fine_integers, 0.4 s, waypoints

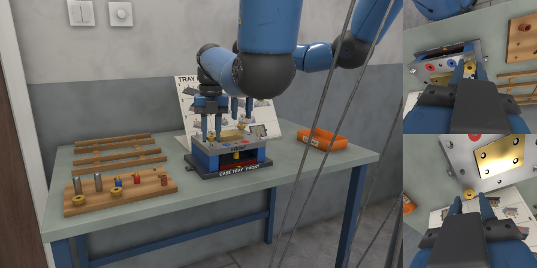R 501 -54 143, 0 0 -100, 27 96 0, 42. L 408 125 125, 0 -1 -100, 48 88 0, 28. Base. Camera -254 520 384, 83 -46 -31, -48 -88 -1
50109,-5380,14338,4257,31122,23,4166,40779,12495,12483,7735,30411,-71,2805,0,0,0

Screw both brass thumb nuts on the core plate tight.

50113,-5495,12935,4395,31094,46,4166,40884,12495,12085,7758,30393,-77,1805,-13,-11,-1
